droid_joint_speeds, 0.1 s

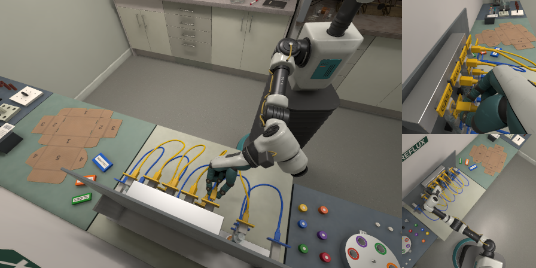R joints 72 15 56 -40 -91 104, 653 -511 1165, 62 -29 -73, -42 -91 0, 3, tips 12 34 125, 16 58 127, 7 46 63, -10 43 55, -22 42 50. Torso joints 313. Base. Camera 809 -524 1679, -57 -5 -82, -3 100 -4

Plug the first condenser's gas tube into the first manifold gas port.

[0.06, -0.02, -0.18, -0.02, 0.09, 0.08, 1.00, 0.000, 0.000, 0.000, 0.000, 0.000, 0.000, 0.000, 0.000, 0.000, 0.000, 0.000, 0.000, 0.000, 0.000, 0.000, 0.000, 0.000, 0.000, 0.00]
